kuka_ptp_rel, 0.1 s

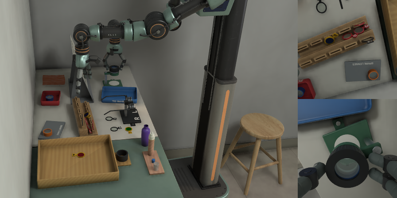R joints -3 7 94 7 -90 22, 402 -281 114, 0 0 -100, 93 -37 0, 56, tips 0 -37 145, 12 36 147, -12 36 147. L joints 49 -13 38 -9 -88 -106, 636 103 236, 0 0 -100, 44 90 0, 126, tips 0 75 145, 12 -74 147, -12 -74 147. Torso joints 945. Base. Camera 866 1665 1065, -29 -82 -50, -95 30 6

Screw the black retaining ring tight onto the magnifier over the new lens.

R: PTP_REL {A1 0.02, A2 -0.04, A3 -0.02, A4 0.01, A5 -0.02, A6 -12.03}
R: GRIP(56.7)
